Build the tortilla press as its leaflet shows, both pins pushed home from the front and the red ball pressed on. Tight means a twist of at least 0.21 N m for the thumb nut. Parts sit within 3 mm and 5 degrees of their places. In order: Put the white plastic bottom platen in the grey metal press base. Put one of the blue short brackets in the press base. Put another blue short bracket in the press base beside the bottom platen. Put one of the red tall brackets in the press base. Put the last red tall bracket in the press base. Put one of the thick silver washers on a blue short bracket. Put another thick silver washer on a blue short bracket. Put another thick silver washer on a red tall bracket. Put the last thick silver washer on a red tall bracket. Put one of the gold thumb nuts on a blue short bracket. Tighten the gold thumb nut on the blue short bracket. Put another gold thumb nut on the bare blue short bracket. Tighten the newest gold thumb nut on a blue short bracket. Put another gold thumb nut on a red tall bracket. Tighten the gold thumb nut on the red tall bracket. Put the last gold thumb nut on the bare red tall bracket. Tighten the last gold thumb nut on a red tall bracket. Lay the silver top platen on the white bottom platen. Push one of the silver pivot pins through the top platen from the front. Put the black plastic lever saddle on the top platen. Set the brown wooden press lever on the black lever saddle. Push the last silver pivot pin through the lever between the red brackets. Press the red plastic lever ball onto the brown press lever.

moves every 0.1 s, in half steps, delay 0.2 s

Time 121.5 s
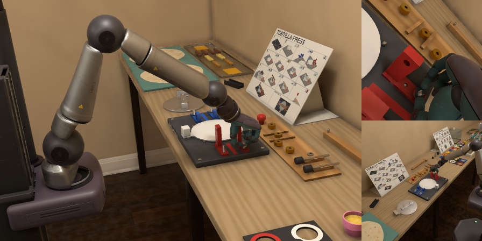C523 R542665575500600500590500544006t517531607i518560608m506544565r490542557l478541552e450562542

R499510498
hold
R497498499
hold
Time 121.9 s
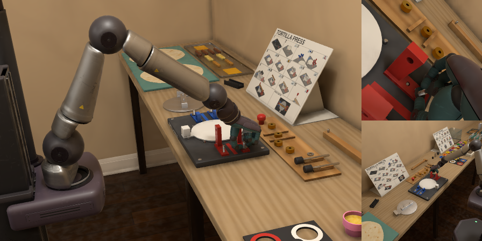C523 R542667575500600500590500544006t517531607i518561608m506544565r490542557l478541552e451562542

hold
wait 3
Rt500501499i501497499
Rt500500499i500499500
Rt500498500i500502500
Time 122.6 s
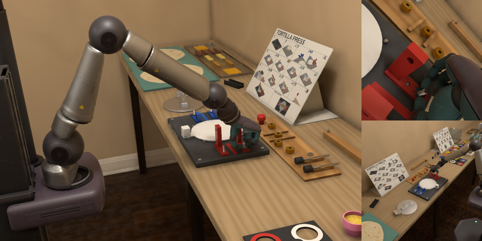C523 R542667575500600500590500544006t517531607i518560608m506544565r490542557l478541552e451562542

Rt500495500i499505500
Rt499492501i498510499m500500502r500500502l500500502
Rt499494501i499508500m500499505l501498503
Rt500498499m500499507r500497504l501497503
